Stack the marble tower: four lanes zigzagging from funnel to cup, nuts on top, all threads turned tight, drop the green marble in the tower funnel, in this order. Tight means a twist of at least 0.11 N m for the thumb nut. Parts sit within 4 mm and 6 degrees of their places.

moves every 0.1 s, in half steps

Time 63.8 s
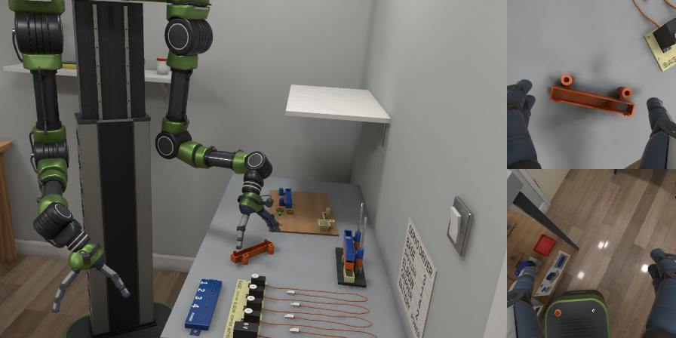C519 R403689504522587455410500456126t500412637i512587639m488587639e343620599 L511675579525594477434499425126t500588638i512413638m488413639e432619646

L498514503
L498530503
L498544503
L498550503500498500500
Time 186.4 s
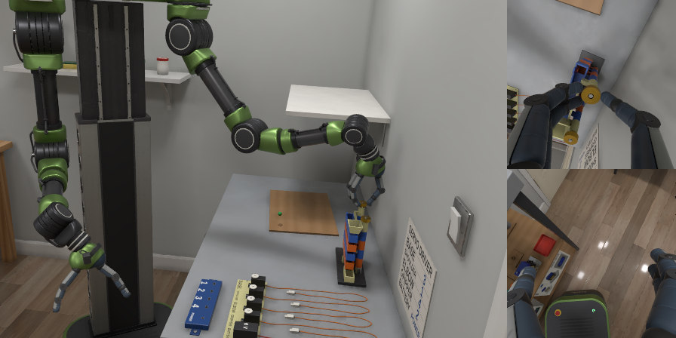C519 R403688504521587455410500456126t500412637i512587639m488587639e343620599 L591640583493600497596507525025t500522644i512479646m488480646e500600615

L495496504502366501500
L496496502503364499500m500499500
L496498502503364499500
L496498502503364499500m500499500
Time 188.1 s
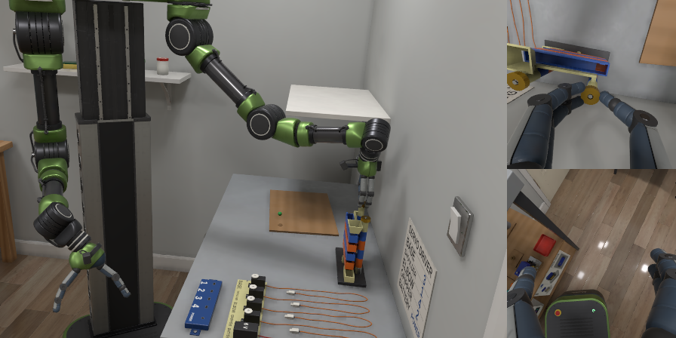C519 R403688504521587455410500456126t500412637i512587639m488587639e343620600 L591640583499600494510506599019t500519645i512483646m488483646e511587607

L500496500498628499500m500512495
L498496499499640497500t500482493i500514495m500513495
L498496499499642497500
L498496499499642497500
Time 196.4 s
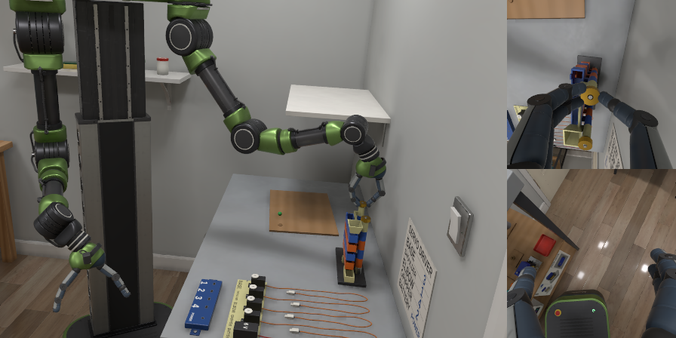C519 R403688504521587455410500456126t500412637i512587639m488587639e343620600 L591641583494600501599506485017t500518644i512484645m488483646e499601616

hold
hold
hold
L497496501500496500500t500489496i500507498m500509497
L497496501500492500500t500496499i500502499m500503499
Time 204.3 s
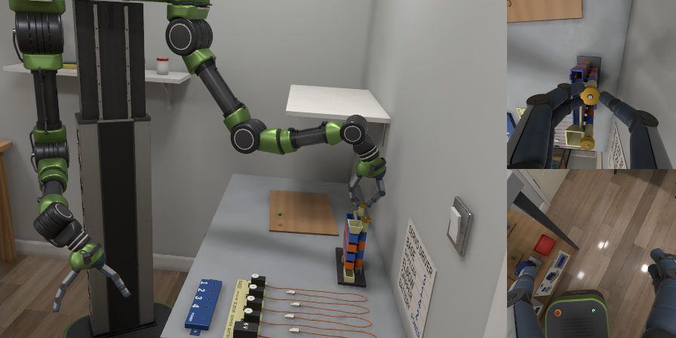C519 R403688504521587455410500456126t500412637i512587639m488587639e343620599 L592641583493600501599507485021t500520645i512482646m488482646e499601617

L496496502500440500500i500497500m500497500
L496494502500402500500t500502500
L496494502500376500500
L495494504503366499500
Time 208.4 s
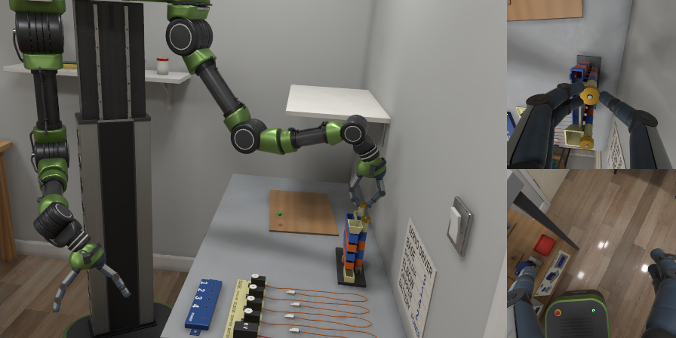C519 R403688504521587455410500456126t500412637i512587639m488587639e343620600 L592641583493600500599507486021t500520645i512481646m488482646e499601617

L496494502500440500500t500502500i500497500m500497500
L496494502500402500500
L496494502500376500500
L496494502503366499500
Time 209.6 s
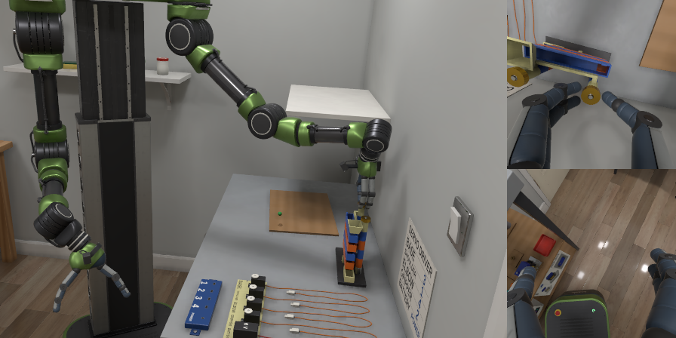C519 R403688504521587455410500456126t500412637i512587639m488587639e343620600 L591640583501600494498506600030t500524645i512477646m488477646e513585607

hold
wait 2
L498498499
L498500499
hold
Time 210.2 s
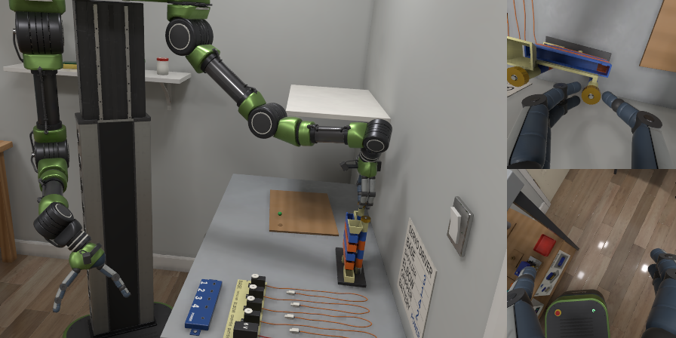C519 R403688504521587455410500456126t500412637i512587639m488587639e343620600 L591641583500600494498506600030t500524645i512477646m488476646e513585606

hold
hold
L496496502500502500500t500497500i500504500m500504500
L495496504500504500500t500489500i500512500m500512500
L495496504500504500500
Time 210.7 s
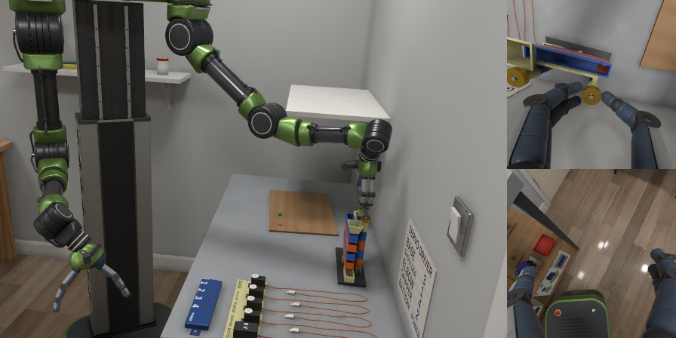C519 R403688504521587455410500456126t500412637i512587639m488587639e343620600 L591641583500600494499506600024t500521645i512480647m488480647e513585606

L496496502500508500500t500499500i500500499m500500499
L497498501500528500500t500493496i500504497m500504497
L497498501500548500500t500484492i500511494m500511494
L497498501500562500500t500478489i500516493m500516493
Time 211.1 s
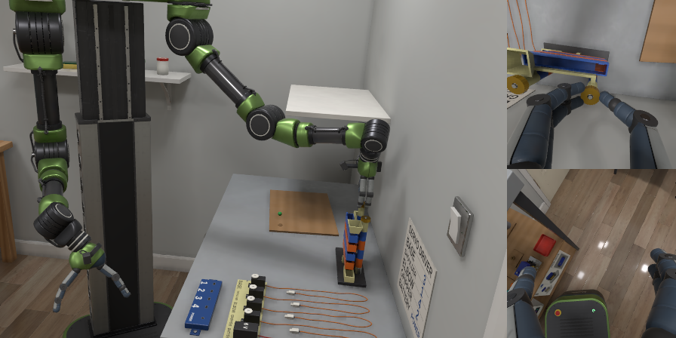C519 R403689504521587455410500456126t500412637i512587639m488587639e343620600 L591641583499600494513506599019t500519645i512482646m488482646e511587607

L497496501498568499500t500480491
L497494501498570499500t500479491i500517494m500517494
L497494501498570499500
L497494501501570498500
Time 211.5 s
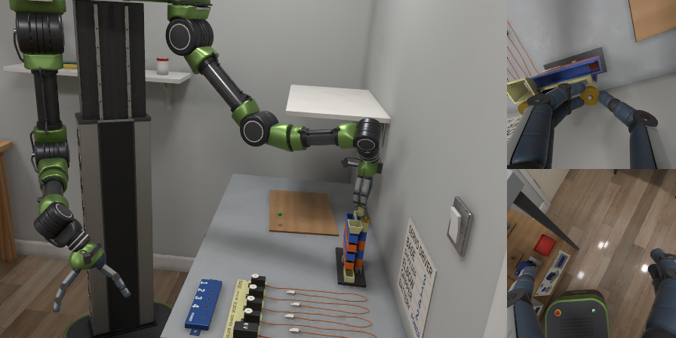C519 R403688504521587455410500456126t500412637i512587639m488587639e343620600 L591641583496600494552507585018t500518644i512483646m488483646e506593609

L497494501501570498500
L497494501500570500500
L497496501498570499500
L497496501498570499500
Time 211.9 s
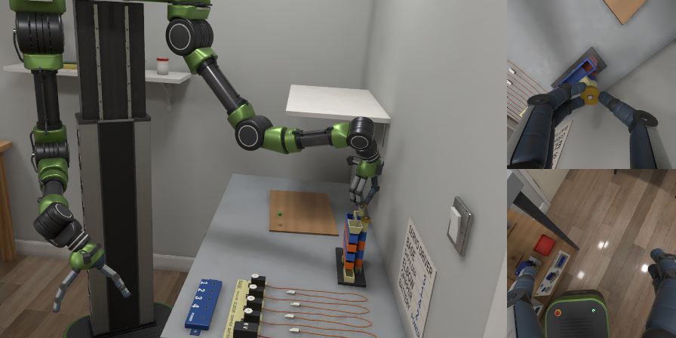C519 R403688504521587455410500456126t500412637i512587639m488587639e343620600 L591641583494600496583507555017t500518644i512483646m488484646e503597612

L497494501498566499500
L497494501498546499500
hold
hold
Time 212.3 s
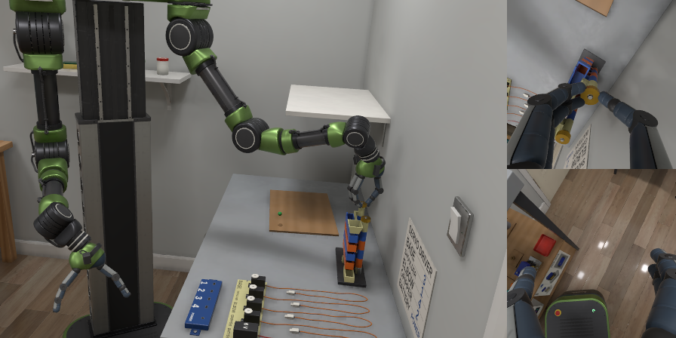C519 R403688504521587455410500456126t500412637i512587639m488587639e343620600 L591641583493600498596507528017t500518644i512483646m488484646e500600614

hold
hold
L496496502500496500500t500489496i500509497m500508497
L496496502500490500500t500501500i500501500m500501500
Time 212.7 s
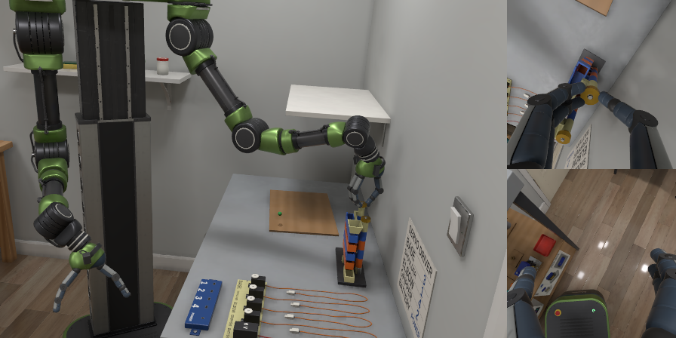C519 R403688504521587455410500456126t500412637i512587639m488587639e343620600 L591641583493600498596507528018t500518644i512483646m488484646e500600614

L496496502501484498500t500502500i500499500m500499500
L496496502501478498500t500502500i500497500m500497500
L496496502500456500500t500502500i500497500m500497500
L496496502500432500500
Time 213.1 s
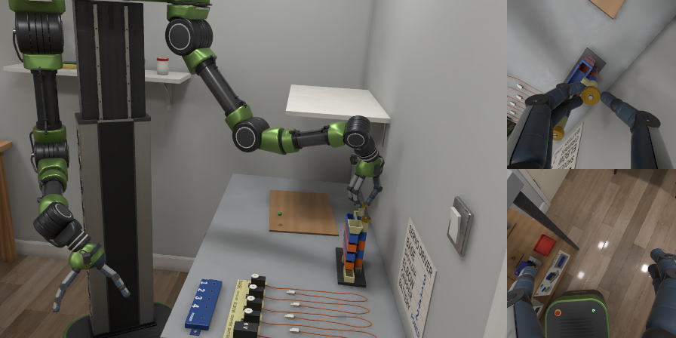C519 R403688504522587455410500456126t500412637i512587639m488587639e343620600 L591640583494600496588507547025t500522645i512480646m488480646e501599613

L496496502500416500500
L496498502500416500500i500498500m500498500
L496498502502440501500
hold
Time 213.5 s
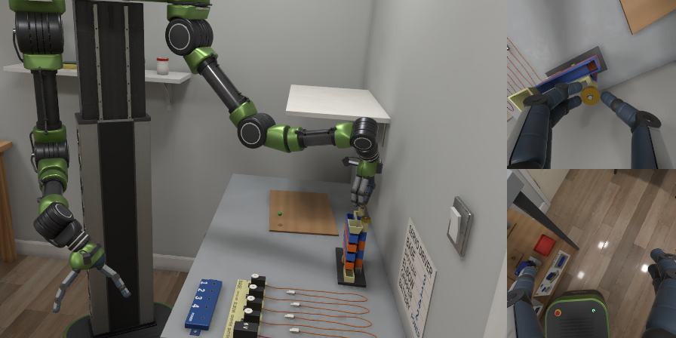C519 R403689504521587455410500456126t500412637i512587639m488587639e343620599 L591641583496600494559507580027t500522645i512478646m488479646e505595610

L497498501t500501500i500499500m500498500
L497496501500498500500i500499500
Lt500502501
Li500499500
L497498501t500498500i500504500m500503500
L497498501500504500500t500489500i500511500m500511500
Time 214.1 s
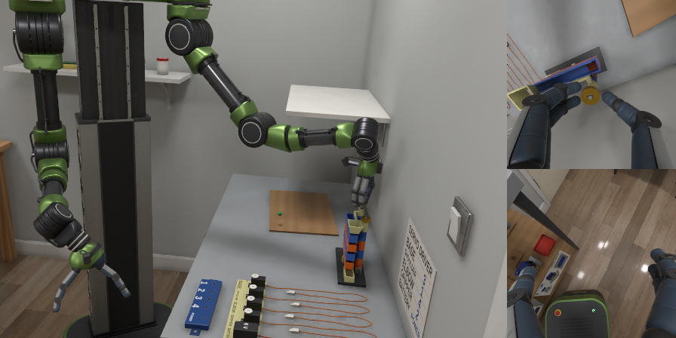C519 R403688504521587455410500456126t500412637i512587639m488587639e343620600 L591640583496600495558507582030t500524645i512477646m488477646e506594610

L498498499499508497500t500488500i500511500
Lt500498500i500502500m500502500
L496498499500510500500t500491496i500507497m500507497
L497500501500524500500t500482490i500514493m500513493
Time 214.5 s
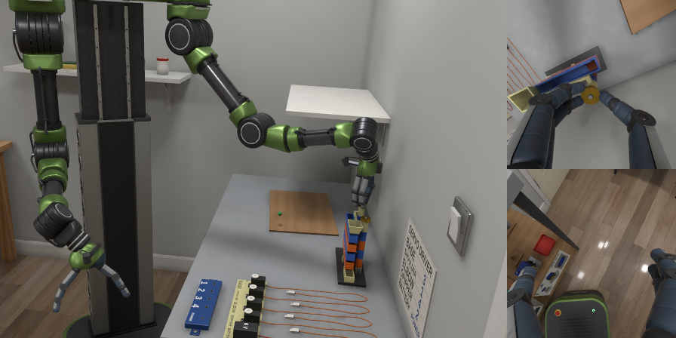C519 R403688504522587455410500456126t500412637i512587639m488587639e343620600 L591640583497600495560506579020t500519646i512482647m488482647e505594610

L498498499500542500500t500477488i500517492m500517492
L498496499500552500500t500479489i500515493m500515493
L498496499500558500500t500478490i500517494m500517494
L497496501499560497500
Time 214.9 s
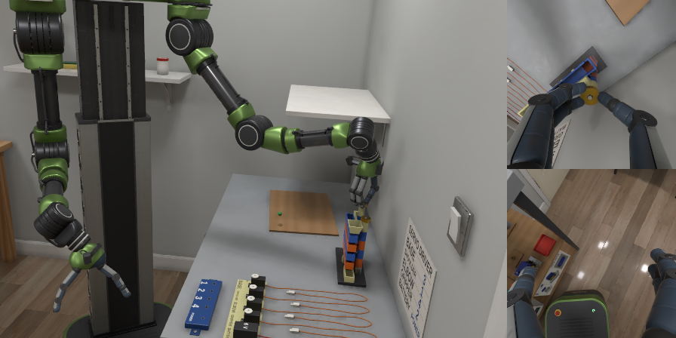C519 R403688504521587455410500456126t500412637i512587639m488587639e343620599 L591641583494600496581507559016t500517644i512484646m488484645e503597612

L497496501499560497500
L497496501498558499500
L498496499500558500500
L497496498500560500500
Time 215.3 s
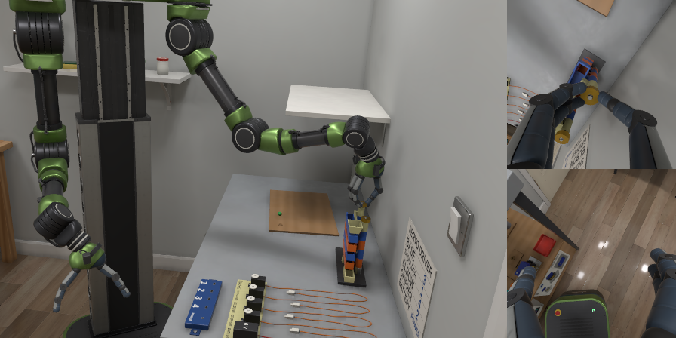C519 R403688504521587455410500456126t500412637i512587639m488587639e343620600 L592641583494600498596507526016t500517644i512485646m488484646e500600614

L497496498499556497500
L497496501498540499500
hold
hold
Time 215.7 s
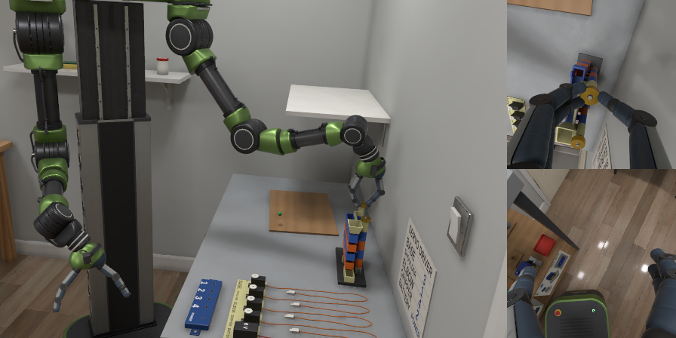C519 R403688504521587455410500456126t500412637i512587639m488587639e343620599 L592641583494600500600506500016t500517644i512485646m488484646e499601616

hold
hold
L496496499501498498500t500489496i500509497m500509497
L496496499501494498500t500500499i500501500m500501500
L496496499500488500500t500501500i500499500m500499500
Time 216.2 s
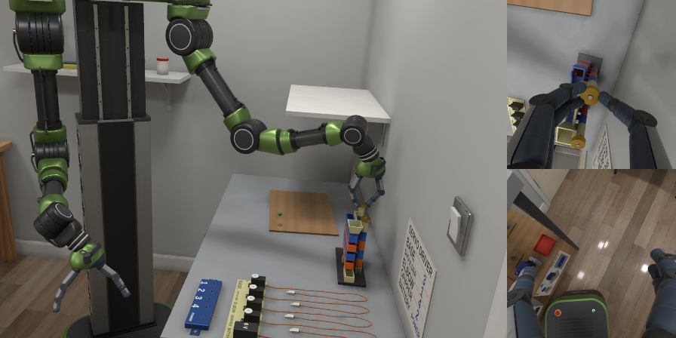C519 R403688504521587455410500456126t500412637i512587639m488587639e343620599 L591641583494600500600506501018t500518644i512484646m488483646e499601616

L497496501498476499500t500502500i500497500m500497500
L496496502500440500500t500502500i500496500m500496500
L496496502500400500500t500502500i500496500m500496500
L494498501500374500500t500502500i500497500
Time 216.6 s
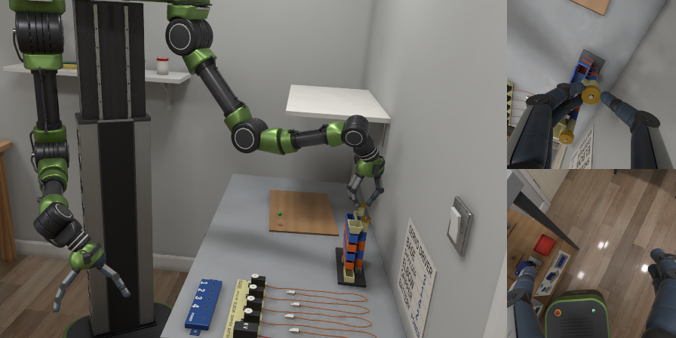C519 R403688504521587455410500456126t500412637i512587639m488587639e343620599 L591640583494600497594507533025t500522645i512480646m488480646e501600614

L496498502501372498500
L498498503501408498500t500501499
L498496503t500500499
Lt500500501i500498500m500499500
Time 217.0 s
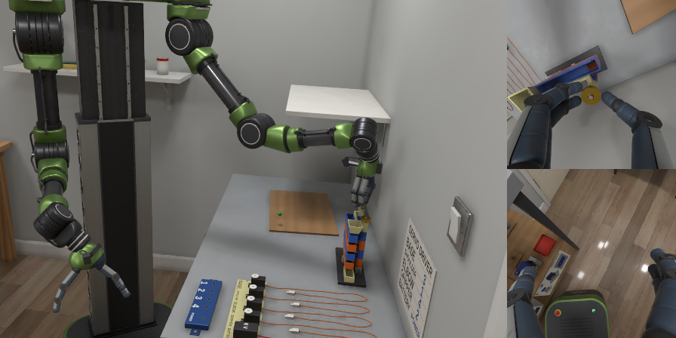C519 R403689504521587455410500456126t500412637i512587639m488587639e343620600 L591641583497600494559506580027t500523644i512479647m488478646e505594610

L496498502502496501500t500501501
Lm500499500
L497498501500500500500i500499500m500499500
Lt500497500i500504500m500504500
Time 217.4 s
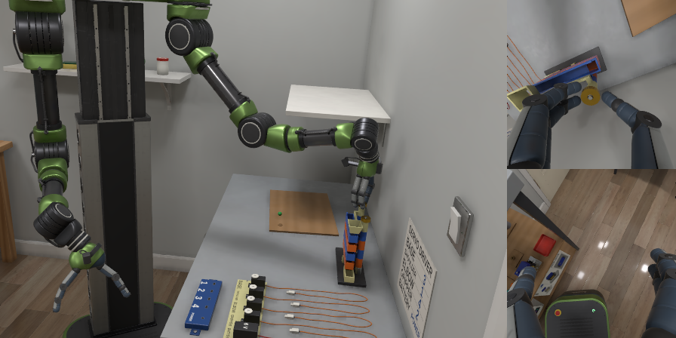C519 R403688504521587455410500456126t500412637i512587639m488587639e343620600 L591641583497600495558506581030t500524645i512477647m488477646e505594609

L498496499500504500500t500489500i500512500m500511500
L498496499500506500500m500511500
L498496499500506500500t500499499i500502499m500501499
L496498499500510500500t500491495i500506496m500506496
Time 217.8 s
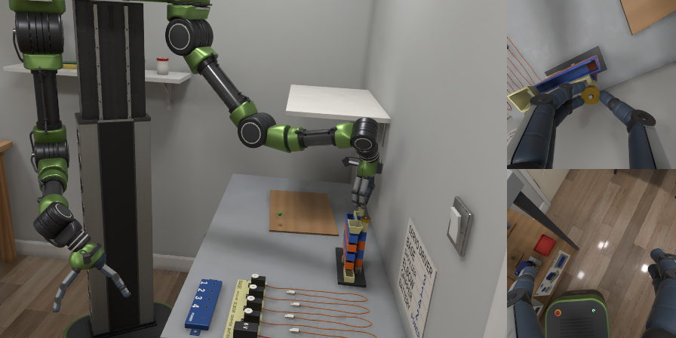C519 R403688504522587455410500456126t500412637i512587639m488587639e343620600 L591640583496600495560506580020t500519646i512483648m488483647e505594610

L497498501500526500500t500482490i500513493m500512493
L498496499500546500500t500478489i500516493m500515493
L498494499498560499500i500514494
L498494499498568499500t500479491i500516494m500515495
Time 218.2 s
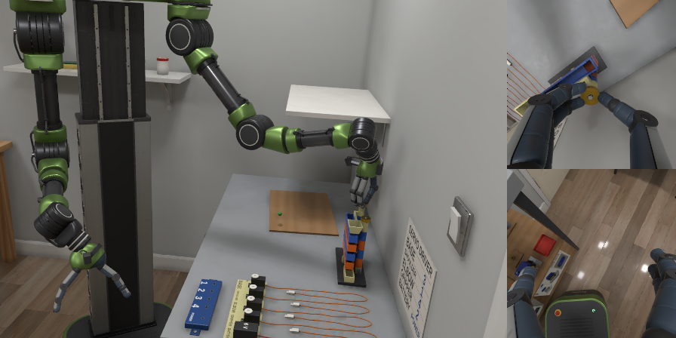C519 R403688504521587455410500456126t500412637i512587639m488587639e343620600 L591641583495600496577507564016t500517643i512484645m488484645e503597611

L498494499498568499500
L498494499498568499500
L498494499498568499500
L498494499499566497500
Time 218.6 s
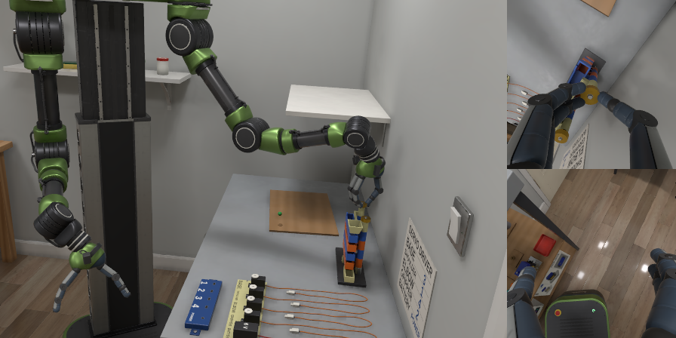C519 R403688504521587455410500456126t500412637i512587639m488587639e343620600 L592641583493600498596507528016t500517644i512484646m488484646e501600614

L497494501499546497500
hold
L496496502500508500500
hold
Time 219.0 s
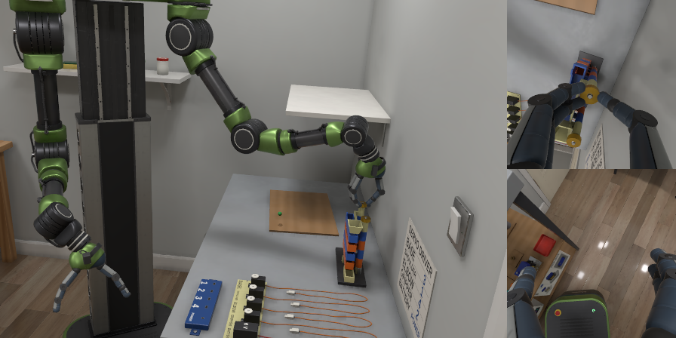C519 R403688504521587455410500456126t500412637i512587639m488587639e343620600 L592641583494600499599506508016t500517644i512483646m488485646e499601615

hold
Lt500485494i500513495m500511496
Lt500495499i500505499m500504499
Lt500501500i500499500m500499500
Lt500502500i500498500m500498500
L497496501t500503500i500497500m500497500
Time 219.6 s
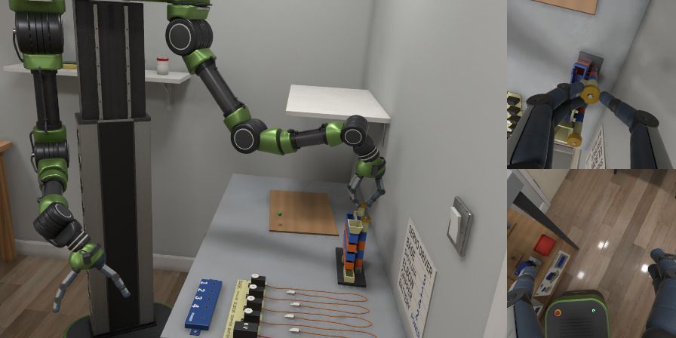C519 R403689504521587455410500456126t500412637i512587639m488587639e343620600 L592641583494600499600506508021t500520644i512481647m488483646e500601615

Lt500503500i500496500m500496500
Lt500509500i500491500m500489500
Lt500508501m500488500
Lm500492500
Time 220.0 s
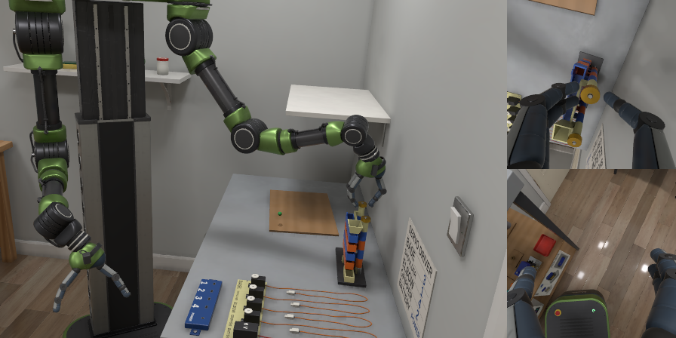C519 R403688504521587455410500456126t500412637i512587639m488587639e343620600 L592640583494600499600506507038t500527645i512473647m488473646e500601615

Li500498500m500497500
L497494501
L496476502
L493456507497498498500
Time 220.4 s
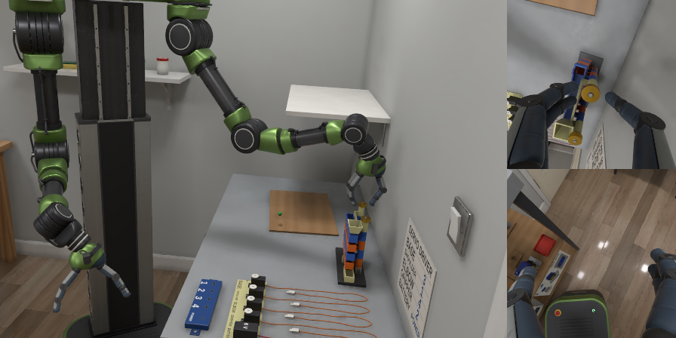C519 R403689504521587455410500456126t500412637i512587639m488587639e343620599 L592638583494600499600506507040t500529645i512472647m488471646e500601615

L479448534481492482500
L459452567465484466500
L439466597453474456500
L423478610449464451500
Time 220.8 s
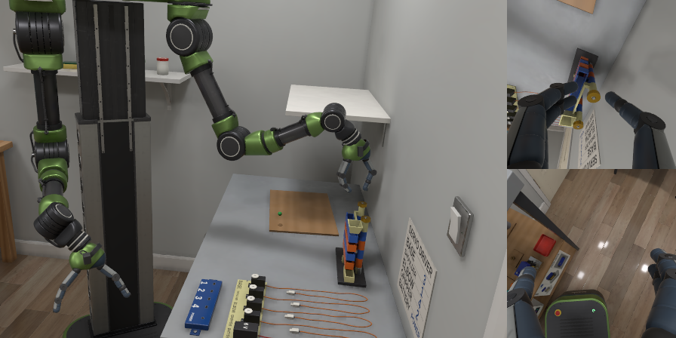C519 R403688504521587455410500456126t500412637i512587639m488587639e343620600 L585631594515597479598489519040t500529645i512472647m488471646e487610624

L413502610454452454500
L409524602462444460500
L408544592476440471500
L411560585487438484500
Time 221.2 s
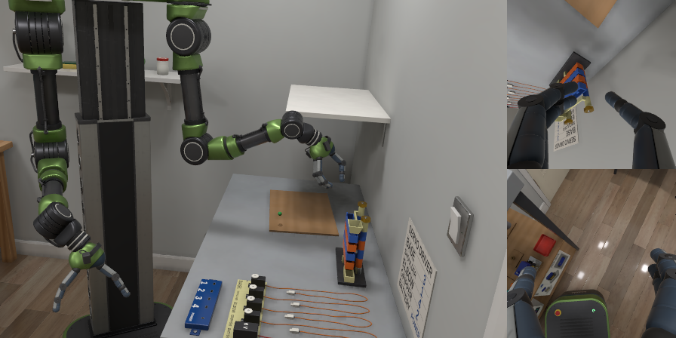C519 R403688504522587455410500456126t500412637i512587639m488587639e343620599 L571635611544584470581476553040t500529645i512472647m488471646e455620636

L413568579498436496500
L417574576503436507500
L419574576506436519500
L423574578508436527500
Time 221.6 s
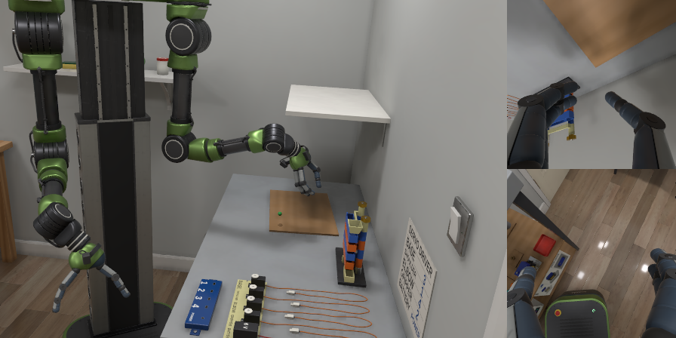C519 R403688504522587455410500456126t500412637i512587639m488587639e343620599 L556648625548587489556479580040t500529645i512472647m488471646e439620640

L423572581506436538500
L425570585502436543500
L425564589495436547500
L427558593488438550500
